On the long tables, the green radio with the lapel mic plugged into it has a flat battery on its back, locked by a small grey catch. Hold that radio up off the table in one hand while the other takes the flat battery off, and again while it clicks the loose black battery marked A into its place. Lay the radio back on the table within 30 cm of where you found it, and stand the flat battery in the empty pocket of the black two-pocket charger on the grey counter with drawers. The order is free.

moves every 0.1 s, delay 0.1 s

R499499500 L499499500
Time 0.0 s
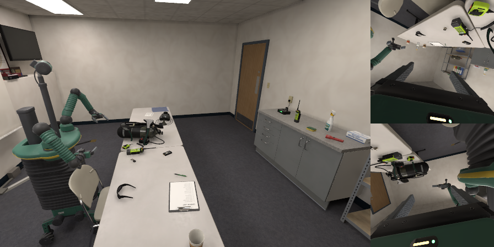C522 R292691580486511598401503486110e259617516 L268674707573520435566505575110e206594712

B495500500
B483501500
B467502500
B455503500
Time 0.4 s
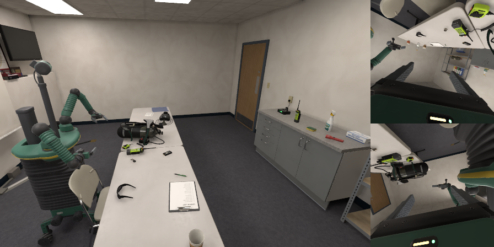C522 R286692579486511598401502486110e252617514 L263674705573521435566506575110e198594710

B448503500
B448503500
B454503500
B466502500
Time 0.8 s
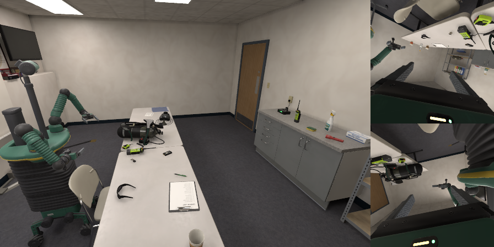C522 R262691574487511598401504486110e230617510 L239673700573520435566505575110e177594706

B482501500
B496504499
B502513498
B502525497
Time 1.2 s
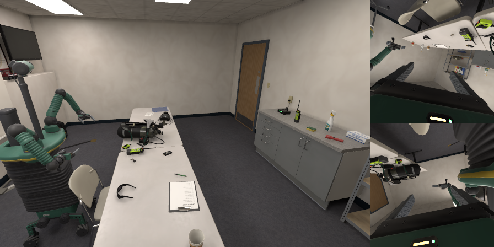C522 R259691574487511599401503486110e225617511 L236673700573521435566505575110e172594707

B502538495
B502548493
B502556492
R498497505 B502561492
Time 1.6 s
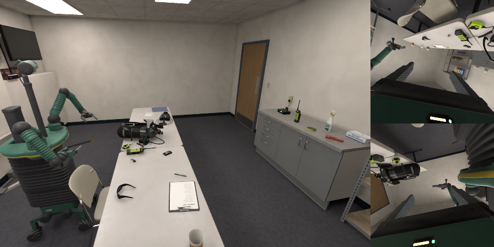C522 R253691592489511599401503488110e219617530 L232674719572520433567505574110e170594727

B503563492
B503562491
B502559491
B502553493
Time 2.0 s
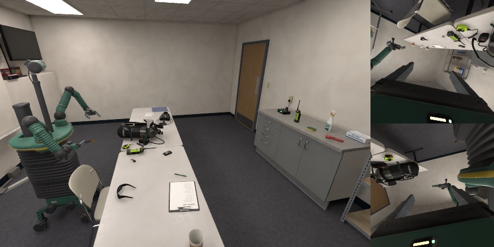C522 R248691615491512599401503490110e213617549 L230674742570520432569505572110e168594747

B502545494
B502536495
B501525497
B500512498
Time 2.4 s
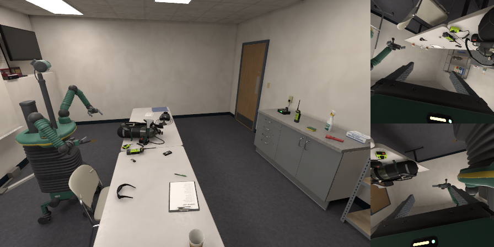C522 R243691633493512599400503492110e206618569 L228674761569520430570505571110e166593768

B504505499
B513508500
B524516501
B534524500
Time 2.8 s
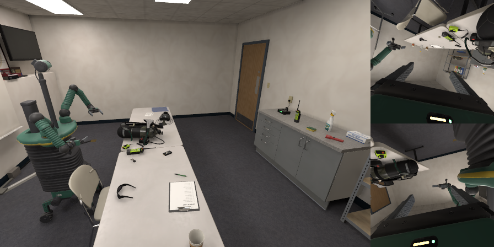C522 R247691634493510599400503493110e211618574 L232673762569521431570504571110e170594773

B543529500
B548533500
B550534500
B549532500
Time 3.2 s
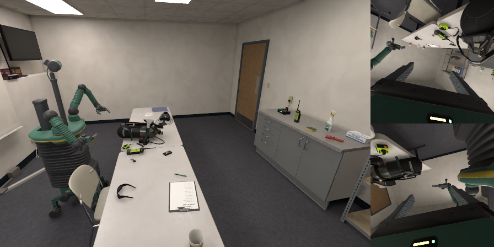C522 R265691655493512599400503492110e228617593 L249674783569520430570505571110e187594792

B545529501
B538525501
B530519500
B519512500
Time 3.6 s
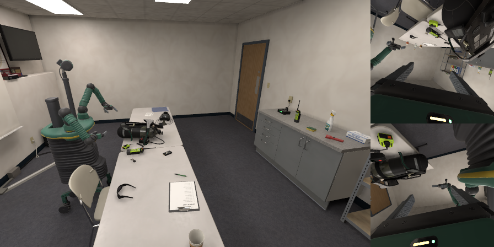C522 R280691670493512599400503492110e242617607 L264674798569520430570505571110e201594806

B509505500
B507501500
B515500500
B528500500
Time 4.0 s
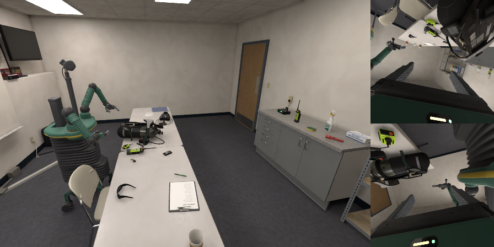C522 R283691671493511599400504492110e247617609 L267673799569520430570504571110e206593808

B539500499
B548500499
B556501500
B561500500
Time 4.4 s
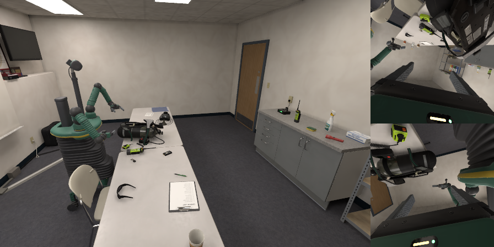C522 R301691675493511599400503492110e260617612 L285674802569520430570505571110e220594811

B564500499
B564500499
B563500500
B559500500
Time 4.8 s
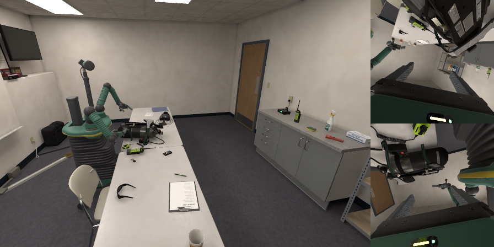C522 R332691681493511599400503493110e294617619 L317674809569520430570505571110e254594818

B553500499
B544500499
B535500500
B524500500
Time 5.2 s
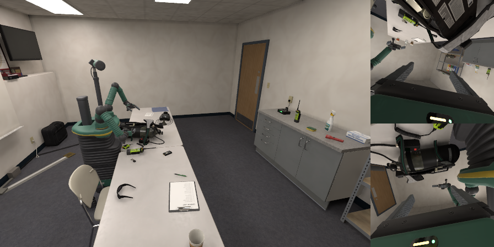C522 R352691685493511599400503493110e314617623 L337674813569520430571505571110e274594822

B512500500
hold
hold
hold
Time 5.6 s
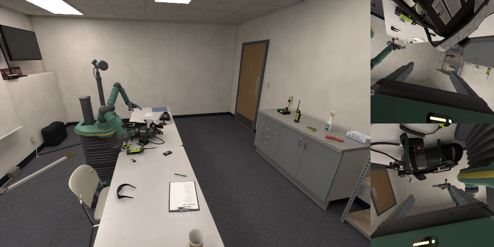C522 R354691685493511599400503493110e317617623 L339674813569520430571505571110e277594822

hold
hold
hold
hold
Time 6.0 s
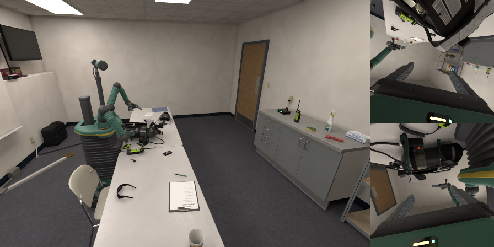C522 R354691685493511599400503493110e317617623 L339674813569520430571505571110e277594822

R499499500500500499480 L498498500500500500485
R502501500499498497500 L499499498503502499500
R507504499497496494500 L501500496506505498500
R514509498495493489500 L502500492510509497500
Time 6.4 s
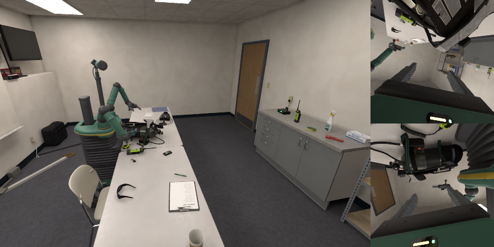C522 R355692685491514599401507490090e318618624 L339674812567522429573501569095e277593822

R521513496493490484500 L503500489514512495500
R524516496492488480500 L504500487518514494500
R526518495491487479500 L504501487520515494500
R527519495491487478500 L503500487520516494500
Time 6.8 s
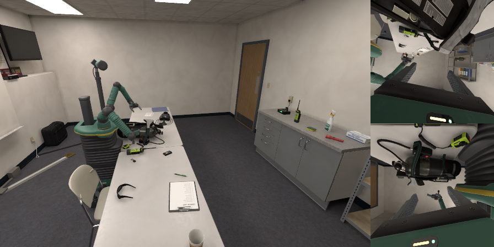C522 R365699683480528594409530472090e326623626 L341675807554535424584481551095e279590816

R527518495491487478500 L503501487519516494500
R527518495491487478500 L503501487519516494500
R528518495490487479500 L504501488520516493500
R528518494490487479500 L504500489520516493500
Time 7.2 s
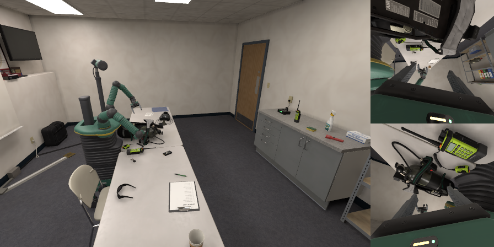C522 R377707681474547584430551450090e334627631 L343676802541553425590462522095e279586808

R529518494491487478500 L504500489520516494500
R529518495491487478500 L504501489519516494500
R529517495491488478500 L504501489519516494500
R529517495491488479500 L504501490520516494500
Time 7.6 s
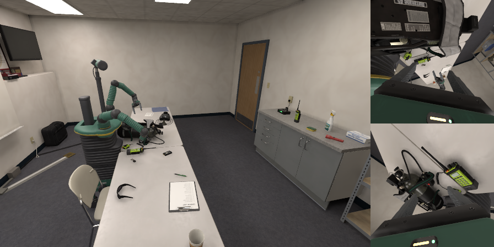C522 R390716678476565572459561432090e339630636 L345676797530570435587452488095e278583799

R530517494490487478500 L504500491520516493500
R531517494490487478500 L505500491519516493500
R531517494490487478500 L505500491519515494500
R531517495491487478500 L505500491520515494500
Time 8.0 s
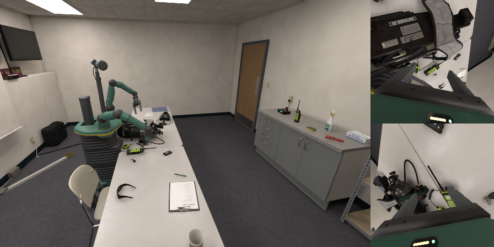C522 R403723676486580559493558419090e344632640 L348677793523584451576452455095e275580790

R531516494491487478500 L505500491520516494500
R531515494491487478500 L506499491519516494500
R531515495490488478500 L506499491519516493500
R531516495490488478500 L506499491520516493500
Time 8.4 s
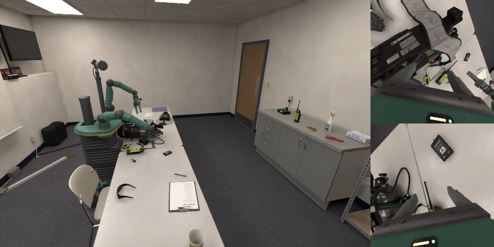C522 R417731673502588547525545414090e346633643 L351678789522593471558463427095e271579782

R531515495491487478500 L506498492520516494500
R532515495491487478500 L507498492519515494500
R532514495491487478500 L507498492519515493500
R530513496491488479500 L507498492518515494500
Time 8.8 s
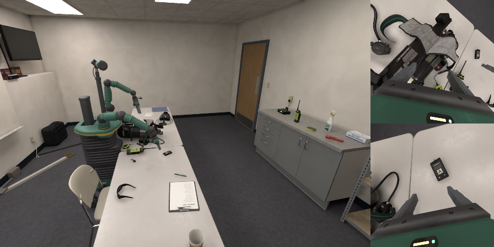C522 R431738671522590537553521418090e347637643 L354677785527596493536483408095e266579776

R528511497492489481500 L506497493517514495500
R520508498494492485500 L504498495513510496500
R513505498496495490500 L503498497508506497500
R505501499498498495500 L501498499503503498500
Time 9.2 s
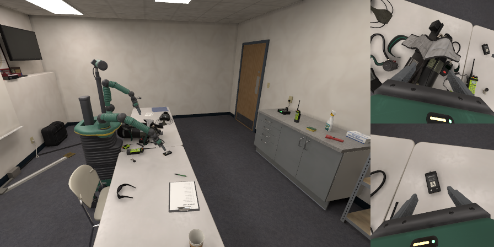C522 R440742670536587533566501425090e348642642 L357677782533594506521500402095e264579773

hold
hold
L498499501500500500500
L498499501
hold
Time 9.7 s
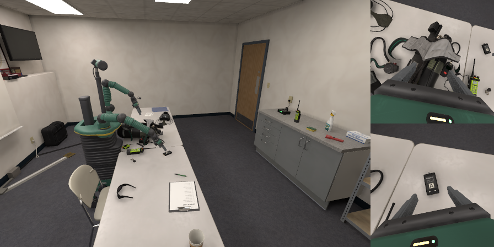C522 R441742670537587533566500425090e348642642 L357677782533594507520500402095e263579773

hold
hold
R498497501 L497498502
R498496502 L496498502
hold
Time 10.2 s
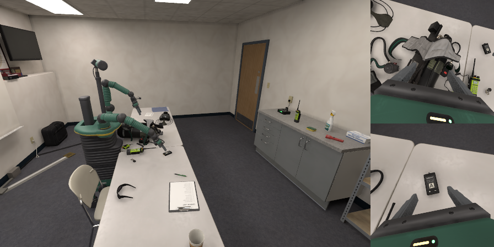C522 R440742670537587533566500425090e348642642 L356677783533594507520500402095e263579773

hold
hold
R502505503500500500490
R504513506
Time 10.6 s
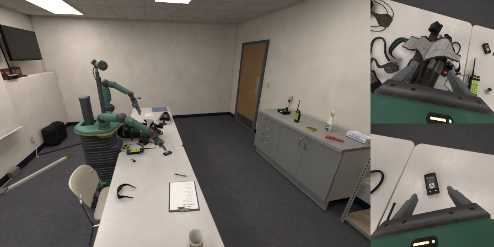C522 R441743670537587533566500425084e348642643 L356677783533594507520500402095e263579773

R508523510
R511530512500500499500
R512531513
R511528512
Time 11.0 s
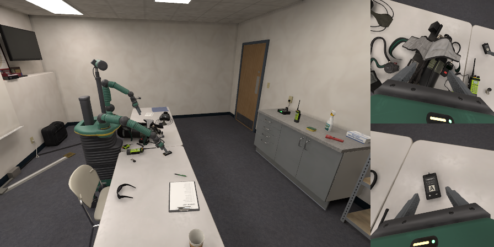C522 R445755674537587533566500425080e353655648 L356677783533594507520500402095e263579773

R509521510
R506514507
R503507504
hold
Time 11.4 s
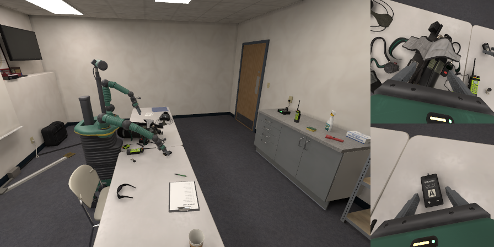C522 R449762677538587533566500425080e355664653 L356677783533594507520500402095e263579773

hold
R499498500500501500460
R499498500500501500460
R499498501500500500460
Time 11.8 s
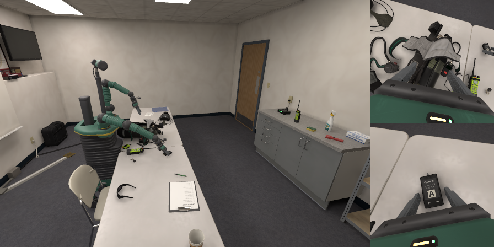C522 R449762677538586533565500424059e355664654 L356677783533594507520500402095e263579773

R499498501499500500460
R499498501499500500490
R498498501500500500490
R498498501500500500490
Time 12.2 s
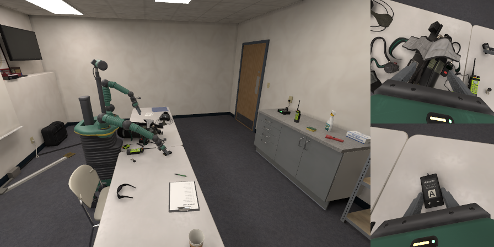C522 R449762677538587533565500424054e355664654 L356677783533594507520500402095e263579773

hold
hold
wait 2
R498495500
R497490500
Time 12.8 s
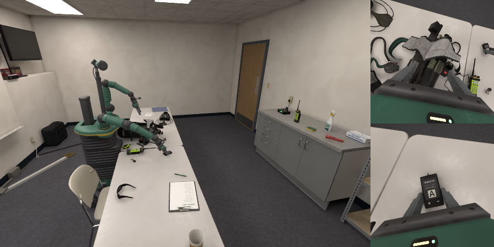C522 R449762677538587533565500424054e355664654 L356677783533594507520500402095e263579773

R494478499
R488467498
R485456497e490459481
R484454498e488460483
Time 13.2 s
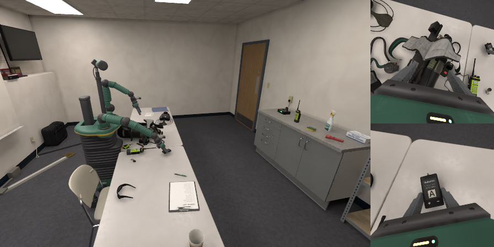C522 R445751676538587532565499424054e352650648 L356677783533594507520500402095e263579773

R487462499e490468490
R491474500
R496487501
R499494500
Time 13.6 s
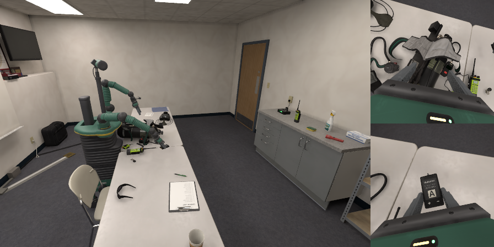C522 R441740676538587532565500424054e349639645 L356677783533594507520500402095e263579773

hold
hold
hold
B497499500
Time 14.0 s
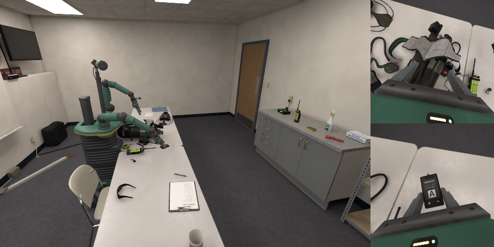C522 R441740676538587532565500424054e349640645 L356677783533594507520500402095e263579773

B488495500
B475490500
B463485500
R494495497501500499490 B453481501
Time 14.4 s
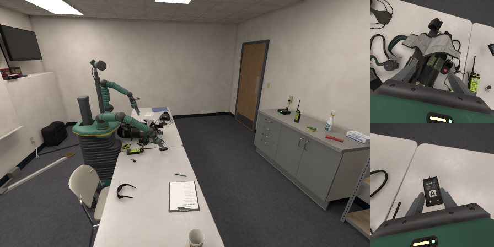C522 R435740672537587532565500424044e344639642 L351677780533594506520500402095e258579769

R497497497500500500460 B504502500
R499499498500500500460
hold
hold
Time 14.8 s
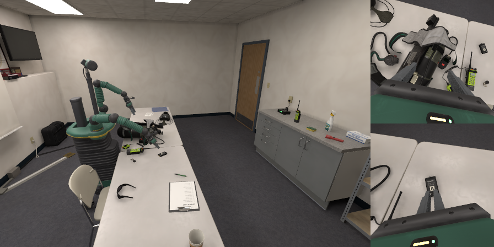C522 R434741670537587533565500424000e341639640 L349677777533594507520500402095e255579767

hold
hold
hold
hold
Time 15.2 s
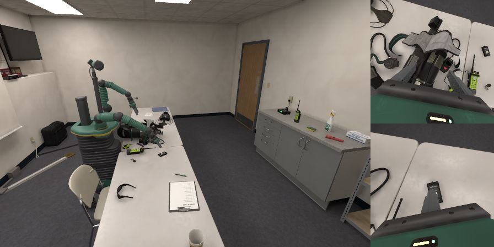C522 R432738671538587532565499424000e341639640 L347676778534594507520500402095e255579768

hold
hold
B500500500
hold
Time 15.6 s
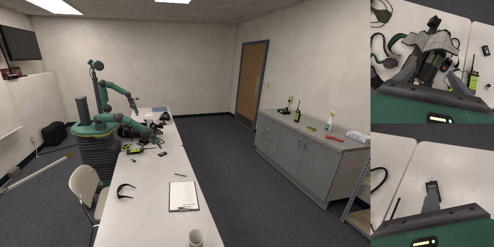C522 R434740671537587532565500424000e341639640 L349677778533594507520500402095e255579767

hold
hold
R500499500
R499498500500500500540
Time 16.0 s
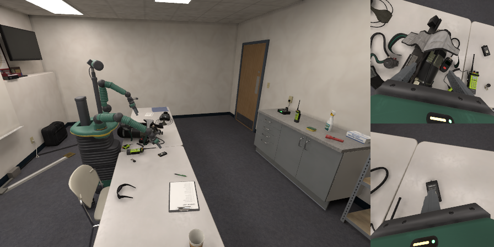C522 R434740670538587532565500424000e341640640 L349677777533594507520500402095e255579767

R498499500499500500540
R497501500499500501540
R497504499498500503540
R496506498496500505540
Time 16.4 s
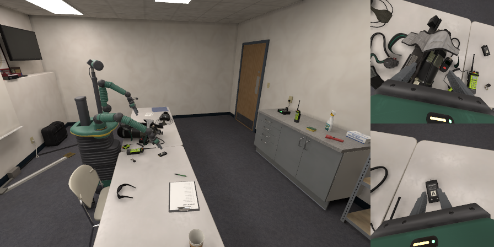C522 R433741670536588531565500424048e342640641 L348677777533594507520500402095e255579767

R496508498495501505533
R495509497495501505500
R496511498495500505500
R498513500496500504500
